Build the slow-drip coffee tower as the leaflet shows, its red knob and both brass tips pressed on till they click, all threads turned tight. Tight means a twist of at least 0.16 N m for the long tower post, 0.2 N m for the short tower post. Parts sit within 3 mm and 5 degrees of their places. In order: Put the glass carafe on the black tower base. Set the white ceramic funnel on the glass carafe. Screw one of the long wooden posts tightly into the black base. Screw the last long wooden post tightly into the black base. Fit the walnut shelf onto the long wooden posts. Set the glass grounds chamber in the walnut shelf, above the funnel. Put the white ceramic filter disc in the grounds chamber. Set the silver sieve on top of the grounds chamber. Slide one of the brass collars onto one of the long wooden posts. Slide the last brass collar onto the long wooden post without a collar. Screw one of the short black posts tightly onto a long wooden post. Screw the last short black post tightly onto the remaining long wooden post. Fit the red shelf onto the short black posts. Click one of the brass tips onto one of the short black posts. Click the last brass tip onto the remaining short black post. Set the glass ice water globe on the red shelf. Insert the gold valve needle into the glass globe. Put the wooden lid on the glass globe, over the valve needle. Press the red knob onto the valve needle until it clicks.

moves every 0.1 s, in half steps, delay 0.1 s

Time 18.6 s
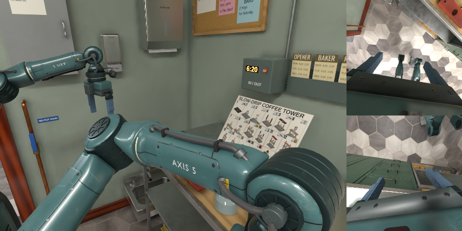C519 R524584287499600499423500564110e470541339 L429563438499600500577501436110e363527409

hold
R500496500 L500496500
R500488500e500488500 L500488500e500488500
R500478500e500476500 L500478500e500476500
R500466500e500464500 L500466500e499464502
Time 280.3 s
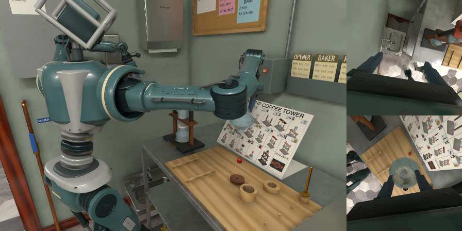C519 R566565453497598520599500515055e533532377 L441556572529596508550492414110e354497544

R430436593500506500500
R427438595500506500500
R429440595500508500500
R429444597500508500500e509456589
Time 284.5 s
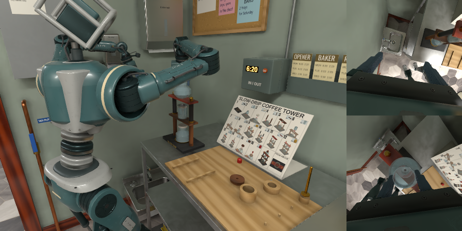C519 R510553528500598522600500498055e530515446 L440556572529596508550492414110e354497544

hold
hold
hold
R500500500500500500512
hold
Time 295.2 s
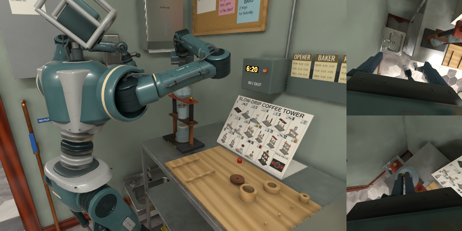C519 R511539528501583556600500498007e536516431 L441556572529596508550492414110e354497544

R498512499
R501512498
R501512498
R500510500
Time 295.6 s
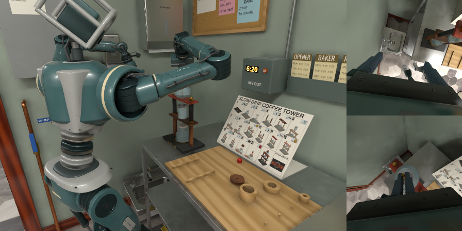C519 R511542528501583556600500498007e536517431 L440556572529596508550492414110e354497544

R500510500
R500510500
R500512500
R500512500
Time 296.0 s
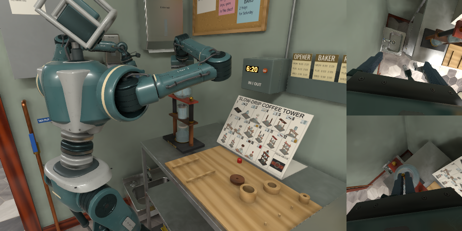C519 R510543528501583556600500498007e537518430 L440556572529596508550492414110e354497544

R500510500
R500510500
R500510500
R500510500
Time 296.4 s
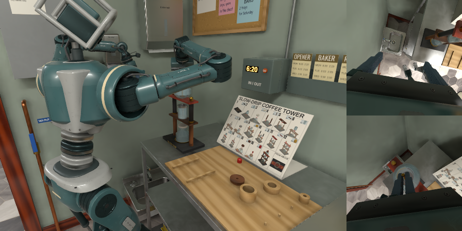C519 R510546528501583556600500498007e537519430 L440556572529596508550492414110e354497544

R500512500
R500500500
hold
hold
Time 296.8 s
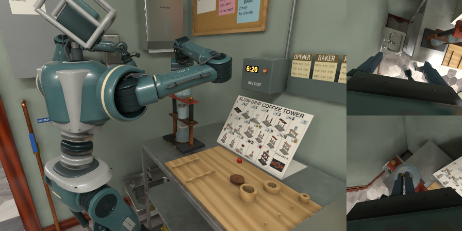C519 R510546528501583556600500498007e537519430 L440556572529596508550492414110e354497544

hold
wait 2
R500500500500500500511
hold
hold
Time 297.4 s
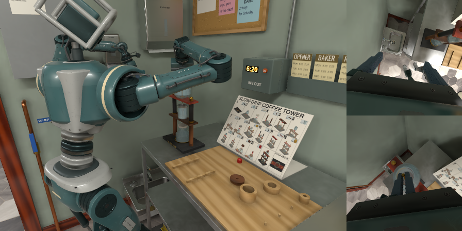C519 R510546528501583556600500498012e537519430 L440556572529596508550492414110e354497544

hold
hold
R502482501
R502456501
R504448491
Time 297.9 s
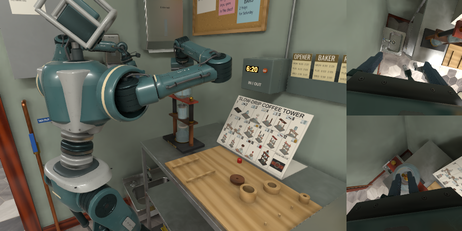C519 R511545528501583556600500498018e537519430 L441556572529596508550492414110e354497544

R511458476498500501507
R526488447494500500500
R544522421490500499515
R553552402487500501500
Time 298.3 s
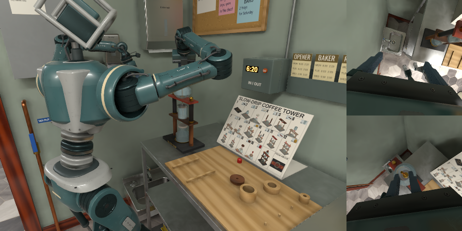C519 R513537523501584554600500498025e537516426 L440556572529596508550492414110e354497544

R557568395487500501511
R555576393487500501500
R555580395487500501510
R554582398487500501500
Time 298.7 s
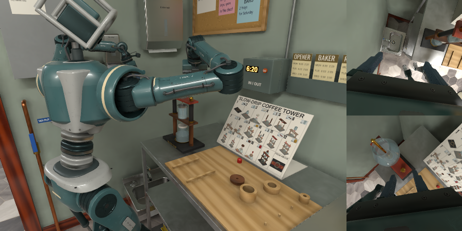C519 R525550501501588547600500498045e540525406 L441556572529596508550492414110e354497544

R553584400488500499510
R553586402488500499500
R553588402487500501508
R553590402487500501500
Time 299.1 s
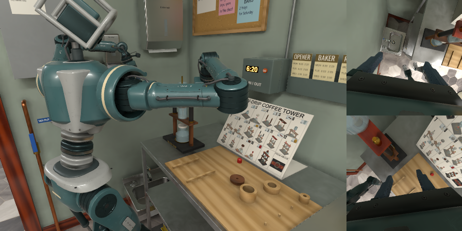C519 R535566482501591540600500498063e536533384 L441556572529596508550492414110e354497544

R551592402488500499500
R550590406490500499500
R550592406489500501500
R549594408489500501500
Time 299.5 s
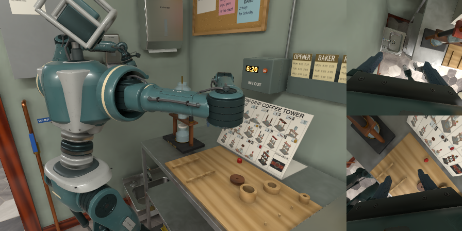C519 R545585461501595532600500498071e528536368 L440556572529596508550492414110e354497544

R549596409490502499500e475504469
R547598415490502499500e483506479 Le500506500
R544598421490500499500
R532584440492500498500
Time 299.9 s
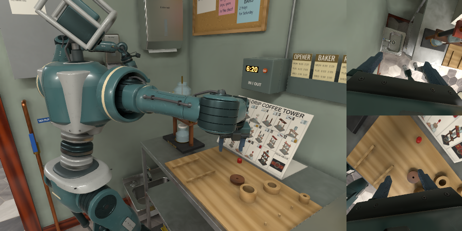C519 R557608439500597524600501498071e523536361 L440556572529596508550492414110e354498544

R518568463
R508544486498500499500
R503526497
R499512502
